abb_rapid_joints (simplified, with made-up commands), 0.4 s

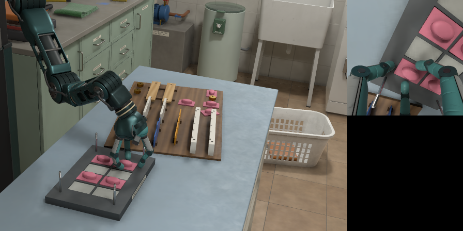R joints 34 42 77 22 -85 150, 568 -279 40, 1 1 -100, -100 -1 -1, 48, tips 0 -32 152, 28 16 152, -28 16 152. Torso joints 626. Base. Camera 985 -1450 800, -22 87 -44, 96 28 8
MoveAbsJ [34.1,42.2,77.2,22.1,-84.6,150.4], v10, fine, tool0;
g_MoveTo 47.5;
Set_thumb [0.0,-32.0,152.1];
Set_index [28.0,16.2,152.1];
Set_middle [-27.6,15.9,152.3];
Set_torso [626.3];
Set_base [0.0,0.0,0.0];

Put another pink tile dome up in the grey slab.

MoveAbsJ [34.1,44.4,79.3,22.0,-88.5,152.0], v80, fine, tool0;
g_MoveTo 47.9;
Set_thumb [0.0,-31.9,152.2];
Set_index [28.1,16.0,152.2];
Set_middle [-27.8,16.3,152.4];
